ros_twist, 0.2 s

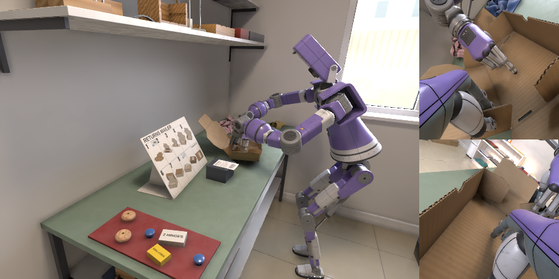R 503 -51 814, 1 1 -100, 0 100 1, 66, tips 15 -9 123, 15 100 125, 6 44 74, -10 40 66. L 567 99 869, 28 3 -96, -7 100 1, 0, tips 12 -39 124, 21 -51 125, 5 -52 125, -12 -51 120. Base. Camera 430 1452 1410, 20 -92 -34, -98 -22 2

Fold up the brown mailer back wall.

right_twist: {linear: {x: 0.000, y: 0.000, z: 0.000}, angular: {x: 0.00, y: 0.00, z: 0.00}}
right_gripper: {position: 0.063}
right_thumb: {thumb_x: -0.006, thumb_y: -0.002, thumb_z: 0.000}
right_index: {index_x: 0.000, index_y: 0.000, index_z: 0.000}
right_middle: {middle_x: 0.000, middle_y: 0.000, middle_z: 0.000}
right_ring: {ring_x: 0.000, ring_y: 0.000, ring_z: 0.000}
left_twist: {linear: {x: -0.071, y: -0.003, z: -0.025}, angular: {x: 0.05, y: -0.59, z: 0.00}}
left_gripper: {position: 0.000}
left_thumb: {thumb_x: 0.000, thumb_y: 0.000, thumb_z: 0.000}
left_index: {index_x: 0.000, index_y: 0.007, index_z: -0.003}
left_middle: {middle_x: 0.000, middle_y: 0.000, middle_z: 0.000}
left_ring: {ring_x: 0.000, ring_y: -0.005, ring_z: 0.001}
cmd_vel: {linear: {x: 0.000, y: 0.000}, angular: {z: 0.00}}
